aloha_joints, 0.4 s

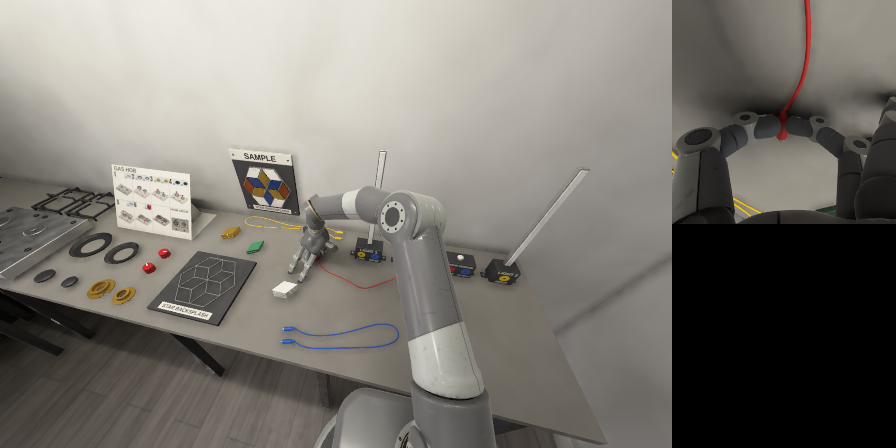R joints -13 53 32 79 -45 62 -117, 608 376 4, 2 7 -100, -88 48 2, 3, tips 0 -16 156, 30 118 163, 0 11 159, -30 114 166. Torso joints 755. Base. Camera 22 173 752, 73 14 -66, 19 -98 0
[-0.228, 0.923, 0.566, 1.385, -0.793, 1.081, -2.043, 0.02, 0.000, -0.016, 0.156, 0.030, 0.118, 0.163, 0.000, 0.011, 0.159, -0.030, 0.114, 0.166, 0.755, 0.000, 0.000, 0.000]

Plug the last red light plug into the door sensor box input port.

[-0.227, 0.890, 0.567, 1.396, -0.796, 1.096, -2.044, 0.00, 0.000, 0.005, 0.142, 0.030, 0.109, 0.170, 0.000, -0.023, 0.132, -0.030, 0.103, 0.173, 0.755, 0.000, 0.000, 0.000]
